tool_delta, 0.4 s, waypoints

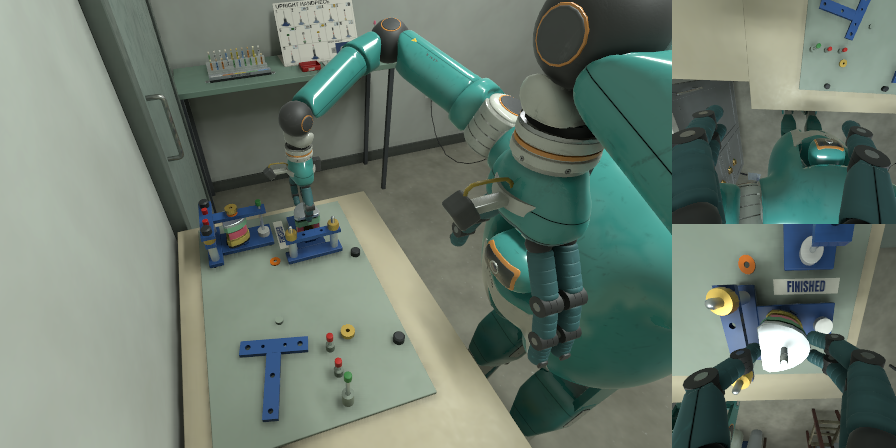R -91 594 738, 0 100 0, -33 0 94, 49, tips 0 -33 145, 12 33 147, -12 33 147. L 155 301 248, 0 100 0, -30 0 95, 126, tips 0 75 145, 12 -74 147, -12 -74 147. Base. Camera 707, -2 66 75, 100 2 0

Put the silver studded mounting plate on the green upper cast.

R500500508499500499493t500501500i500499500m500499500 L500500500
